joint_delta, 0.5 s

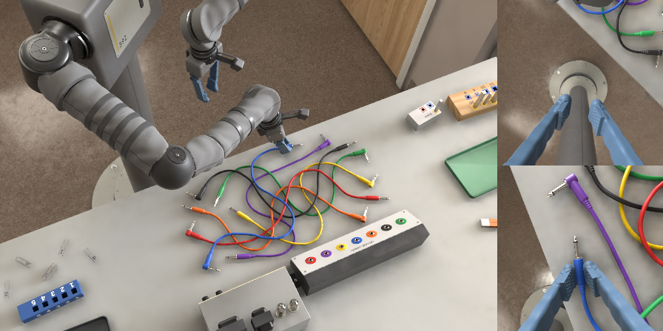R joints 78 19 -104 95 -138 73 -150, 538 20 17, 26 17 -95, 57 -82 0, 11. L joints 104 14 -98 125 -110 94 -109, 316 -17 209, 0 0 -100, -17 -98 0, 26. Camera 767 -806 1411, -19 45 -87, 92 40 1

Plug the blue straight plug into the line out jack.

R578589524588536601590489
